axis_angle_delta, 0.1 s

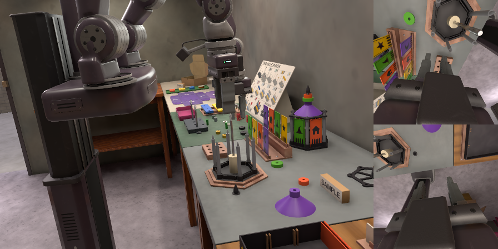R 332 -229 297, 0 0 -100, 14 -99 0, 52. L 406 92 184, 0 0 -100, -99 -11 0, 25. Base. Camera 250 -988 475, -2 96 -27, 99 -1 -11

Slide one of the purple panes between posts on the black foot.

right position: 0.2 0.0 -0.1; rotation: -0.41 0.91 0.01 0.1
left position: 5.3 1.9 -0.2; rotation: 0.88 0.42 0.22 0.2
base: 0.0 0.0 0.0
